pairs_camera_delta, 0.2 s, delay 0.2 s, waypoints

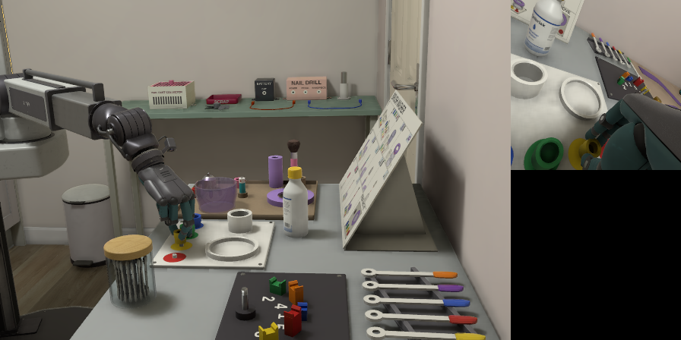R -149 120 1140, 5 96 28, 74 15 -66, 16, tips 15 31 122, 24 62 123, 5 63 123, -8 29 64, -17 31 56. Base. Camera 466, -4 -96 -28

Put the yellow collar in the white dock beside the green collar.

position x=+0 y=+10 z=+3 rotation rx=-0.2 ry=-0.8 rz=-0.1 grip=-14 thumb thumb_x=+2 thumb_y=+17 thumb_z=-6 index index_x=-1 index_y=-8 index_z=-2 middle middle_x=+0 middle_y=-9 middle_z=-4 ring ring_x=+0 ring_y=+0 ring_z=-1 little little_x=+0 little_y=+0 little_z=+0 | base forward=+0 left=+0 turn_left=+0.0
